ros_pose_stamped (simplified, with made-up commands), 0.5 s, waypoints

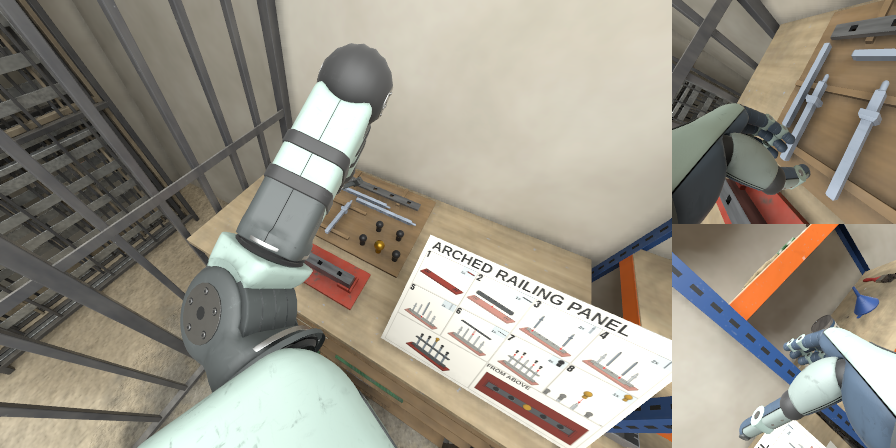R 445 -311 429, 53 85 1, 84 -52 -13, 81, tips 13 -10 103, 18 89 104, 3 90 105, -11 90 102. L 376 517 96, 8 -9 -99, 0 -100 9, 27, tips 13 -20 104, 17 -59 105, 3 -59 105, -10 -60 103. Base. Head 54 52. Camera 97 60 687, 36 50 -78, 81 -59 0
right_pose: {position: {x: 0.4445, y: -0.3114, z: 0.4292}, orientation: {x: -0.635, y: -0.301, z: -0.599, w: 0.384}}
right_gripper: {position: 0.0806}
right_thumb: {thumb_x: 0.0125, thumb_y: -0.0103, thumb_z: 0.1033}
right_index: {index_x: 0.0178, index_y: 0.0890, index_z: 0.1043}
right_middle: {middle_x: 0.0033, middle_y: 0.0896, middle_z: 0.1053}
right_ring: {ring_x: -0.0106, ring_y: 0.0899, ring_z: 0.1022}
left_pose: {position: {x: 0.3756, y: 0.5168, z: 0.0962}, orientation: {x: 0.998, y: 0.003, z: 0.039, w: 0.043}}
left_gripper: {position: 0.0266}
left_thumb: {thumb_x: 0.0127, thumb_y: -0.0196, thumb_z: 0.1041}
left_index: {index_x: 0.0175, index_y: -0.0587, index_z: 0.1053}
left_middle: {middle_x: 0.0035, middle_y: -0.0589, middle_z: 0.1050}
left_ring: {ring_x: -0.0103, ring_y: -0.0599, ring_z: 0.1026}
base: {forward: 0.0000, left: 0.0000, turn_left: 0.000}
head: {pan: 0.943, tilt: 0.899}

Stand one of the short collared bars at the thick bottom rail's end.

right_pose: {position: {x: 0.4446, y: -0.3113, z: 0.4292}, orientation: {x: -0.635, y: -0.302, z: -0.599, w: 0.384}}
left_pose: {position: {x: 0.4364, y: 0.5099, z: 0.0821}, orientation: {x: 0.991, y: 0.131, z: -0.001, w: 0.001}}
left_thumb: {thumb_x: 0.0128, thumb_y: -0.0193, thumb_z: 0.1046}
left_index: {index_x: 0.0175, index_y: -0.0586, index_z: 0.1054}
left_middle: {middle_x: 0.0034, middle_y: -0.0591, middle_z: 0.1051}
left_ring: {ring_x: -0.0103, ring_y: -0.0598, ring_z: 0.1026}
base: {forward: -0.0001, left: 0.0001, turn_left: 0.000}
